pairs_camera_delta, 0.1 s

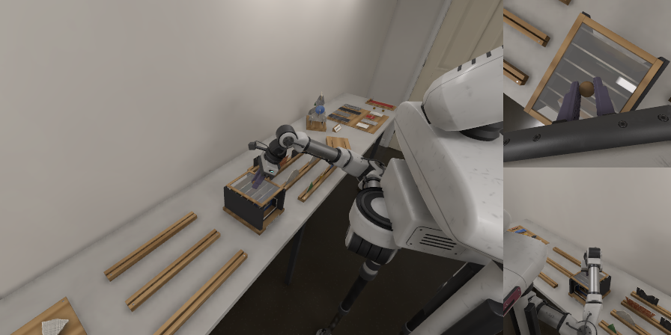R 14 60 918, -47 74 48, -7 -57 82, 21. Base. Camera 753, 3 -80 -60

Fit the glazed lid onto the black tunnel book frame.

position x=+0 y=+2 z=+1 grip=-21 | base forward=+0 left=+0 turn_left=+0.0
